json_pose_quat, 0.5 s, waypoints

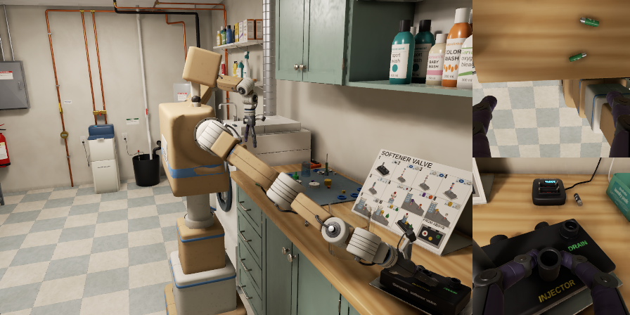R 486 -743 74, 84 -7 -53, -9 -100 0, 17, tips 0 -20 147, 0 14 147. L 365 366 227, 0 0 -100, 0 -100 0, 126, tips 0 75 146, 0 -74 147. Base. Camera -234 -1398 642, 27 93 -26, 96 -29 -2
{"right": {"position": [0.486, -0.743, 0.074], "rotation": [0.020, 0.874, -0.038, 0.484], "gripper": 0.017, "thumb": [0.000, -0.020, 0.147], "index": [0.000, 0.014, 0.147]}, "left": {"position": [0.365, 0.366, 0.227], "rotation": [0.001, -1.000, 0.000, 0.001], "gripper": 0.126, "thumb": [0.000, 0.075, 0.146], "index": [0.000, -0.074, 0.147]}, "base": [0.000, 0.000, 0.000]}

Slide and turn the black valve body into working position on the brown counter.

{"right": {"rotation": [0.021, 0.874, -0.039, 0.483], "gripper": 0.001, "thumb": [0.000, 0.011, 0.131], "index": [0.000, -0.027, 0.120]}, "left": {"position": [0.365, 0.367, 0.227], "rotation": [0.000, -1.000, 0.000, 0.000]}, "base": [0.000, 0.000, 0.001]}
